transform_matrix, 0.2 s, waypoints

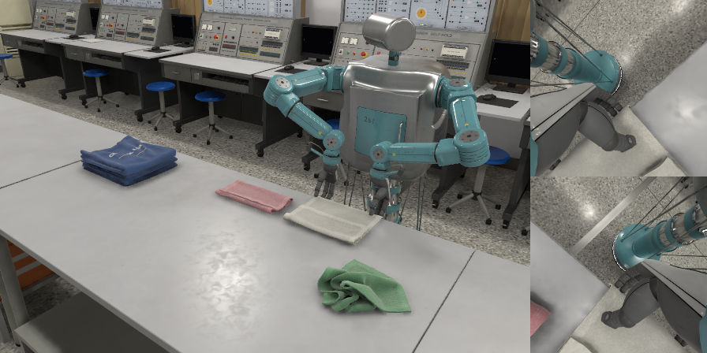R 395 -102 810, 67 -1 -74, -74 1 -67, 52, tips 15 13 124, 21 81 125, 4 80 125. L 399 121 810, 67 0 -75, 75 -1 67, 52, tips 15 -13 124, 21 -81 125, 4 -81 125. Base. Camera 1721 642 1598, -72 -55 -42, -60 80 0
right matrix: -0.011 -0.744 0.668 0.395 -1.000 0.010 -0.006 -0.102 -0.002 -0.668 -0.744 0.810; gripper: 0.052; thumb: 0.015 0.013 0.124; index: 0.021 0.081 0.125; middle: 0.004 0.080 0.125
left matrix: 0.011 0.745 0.667 0.399 1.000 -0.014 -0.001 0.121 0.008 0.667 -0.745 0.810; gripper: 0.052; thumb: 0.015 -0.013 0.124; index: 0.021 -0.081 0.125; middle: 0.004 -0.081 0.125
base: 0.000 0.000 0.000

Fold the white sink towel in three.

right matrix: -0.012 -0.754 0.656 0.400 -1.000 0.009 -0.007 -0.101 0.000 -0.656 -0.755 0.815; middle: 0.004 0.081 0.125
left matrix: 0.013 0.755 0.656 0.404 1.000 -0.012 -0.005 0.121 0.004 0.656 -0.755 0.814; gripper: 0.053
